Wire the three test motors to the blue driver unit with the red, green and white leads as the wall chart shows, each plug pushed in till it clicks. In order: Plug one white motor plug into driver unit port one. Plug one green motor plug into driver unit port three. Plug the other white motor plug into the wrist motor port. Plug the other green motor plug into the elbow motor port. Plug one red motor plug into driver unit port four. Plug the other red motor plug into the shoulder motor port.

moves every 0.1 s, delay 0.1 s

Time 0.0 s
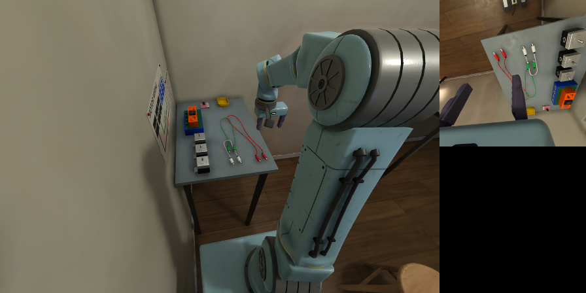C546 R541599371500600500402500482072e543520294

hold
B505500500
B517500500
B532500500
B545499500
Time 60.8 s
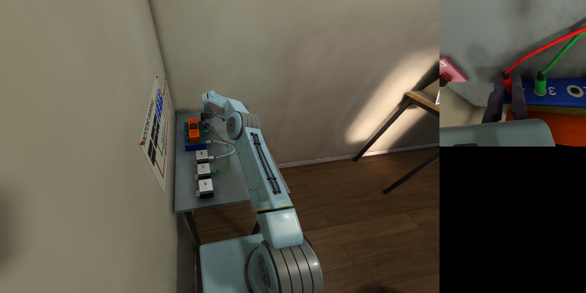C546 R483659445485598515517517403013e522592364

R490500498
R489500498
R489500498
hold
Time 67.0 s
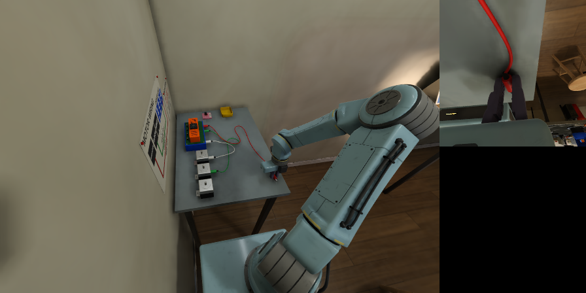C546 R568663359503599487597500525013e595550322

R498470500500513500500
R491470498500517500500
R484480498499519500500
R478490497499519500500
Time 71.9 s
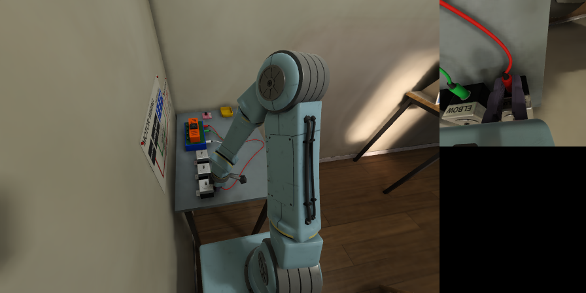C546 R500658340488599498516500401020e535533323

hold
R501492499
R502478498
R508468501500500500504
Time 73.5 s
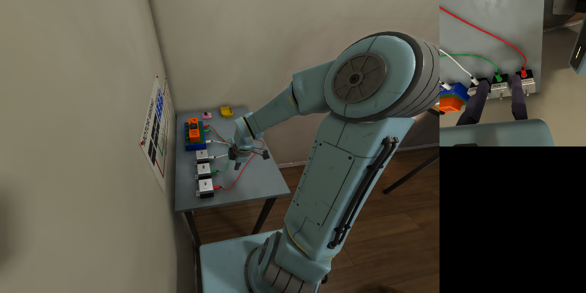C546 R519633350488599498516500401040e554523302

hold
hold
hold
hold
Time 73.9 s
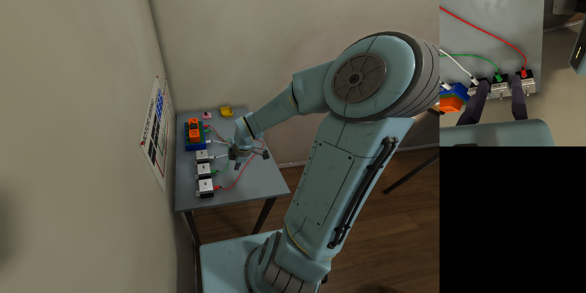C546 R519633350488599498516500401040e554523302

done
